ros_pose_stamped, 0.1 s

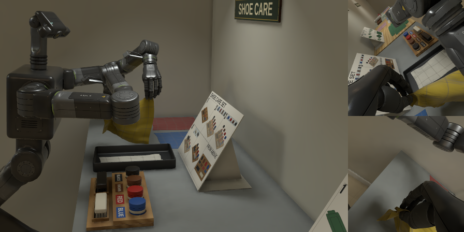R 289 90 162, 0 3 -100, 0 100 3, 0, tips 15 40 125, 21 56 126, 4 54 125, -13 49 121, -27 51 110. L 460 74 240, 0 -2 -100, 0 100 -2, 1, tips 15 -40 124, 21 -55 125, 4 -57 126, -12 -51 122, -28 -53 109. Base. Camera 327 -1640 602, 14 96 -25, 99 -14 0
right_pose: {position: {x: 0.2886, y: 0.0898, z: 0.1616}, orientation: {x: -0.002, y: -1.000, z: -0.016, w: 0.000}}
right_gripper: {position: 0.0000}
right_thumb: {thumb_x: 0.0149, thumb_y: 0.0402, thumb_z: 0.1246}
right_index: {index_x: 0.0210, index_y: 0.0557, index_z: 0.1257}
right_middle: {middle_x: 0.0040, middle_y: 0.0542, middle_z: 0.1252}
right_ring: {ring_x: -0.0127, ring_y: 0.0486, ring_z: 0.1214}
right_little: {little_x: -0.0272, little_y: 0.0510, little_z: 0.1095}
left_pose: {position: {x: 0.4603, y: 0.0738, z: 0.2401}, orientation: {x: 0.002, y: -1.000, z: 0.010, w: 0.000}}
left_gripper: {position: 0.0014}
left_thumb: {thumb_x: 0.0150, thumb_y: -0.0400, thumb_z: 0.1245}
left_index: {index_x: 0.0214, index_y: -0.0553, index_z: 0.1250}
left_middle: {middle_x: 0.0045, middle_y: -0.0574, middle_z: 0.1257}
left_ring: {ring_x: -0.0122, ring_y: -0.0511, ring_z: 0.1216}
left_little: {little_x: -0.0277, little_y: -0.0531, little_z: 0.1089}
base: {forward: 0.0000, left: 0.0000, turn_left: 0.000}

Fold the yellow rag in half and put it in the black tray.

right_pose: {position: {x: 0.2879, y: 0.0888, z: 0.1620}, orientation: {x: 0.002, y: -1.000, z: -0.016, w: 0.001}}
right_thumb: {thumb_x: 0.0149, thumb_y: 0.0416, thumb_z: 0.1241}
right_index: {index_x: 0.0208, index_y: 0.0541, index_z: 0.1249}
right_middle: {middle_x: 0.0041, middle_y: 0.0540, middle_z: 0.1249}
right_ring: {ring_x: -0.0127, ring_y: 0.0490, ring_z: 0.1214}
right_little: {little_x: -0.0271, little_y: 0.0510, little_z: 0.1095}
left_pose: {position: {x: 0.4590, y: 0.0723, z: 0.2399}, orientation: {x: 0.001, y: -1.000, z: 0.011, w: 0.001}}
left_gripper: {position: 0.0000}
left_thumb: {thumb_x: 0.0148, thumb_y: -0.0410, thumb_z: 0.1239}
left_index: {index_x: 0.0211, index_y: -0.0536, index_z: 0.1248}
left_middle: {middle_x: 0.0045, middle_y: -0.0572, middle_z: 0.1257}
left_ring: {ring_x: -0.0122, ring_y: -0.0510, ring_z: 0.1216}
left_little: {little_x: -0.0276, little_y: -0.0531, little_z: 0.1089}
base: {forward: 0.0002, left: 0.0000, turn_left: -0.001}
